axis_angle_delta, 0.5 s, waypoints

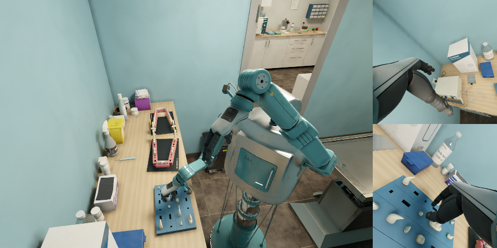R 463 -302 95, 0 -1 -100, 80 -60 0, 10, tips 15 29 125, 15 65 126, 7 43 74. L 485 -5 693, 8 0 -100, -100 0 -8, 96, tips 15 12 123, 21 -106 124, 4 -106 125. Base. Camera 873 234 1108, -59 -56 -58, -69 73 -1

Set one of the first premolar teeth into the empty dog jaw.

right position: 0.2 0.1 -5.7; rotation: 0.29 0.92 0.26 0.3; gripper: 1.0; thumb: 0.0 0.0 0.0; index: 0.0 0.0 0.0; middle: 0.0 0.0 0.0
left position: 0.0 0.0 0.0
base: 0.0 0.0 0.0
